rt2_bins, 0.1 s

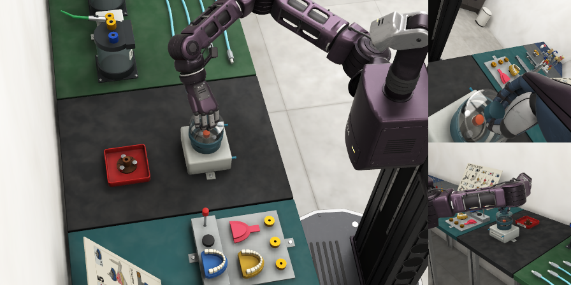R 460 -118 150, 0 1 -100, -41 91 0, 23, tips 12 22 104, 17 58 106, 3 56 105, -10 51 102, -23 52 92. Base. Camera 592 980 1566, -8 -58 -81, -100 9 3

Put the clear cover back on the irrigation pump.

0 127 128 124 128 128 138 231 128 128 128 128 128 128 128 128 128 128 128 128 128 128 128 128 128 128
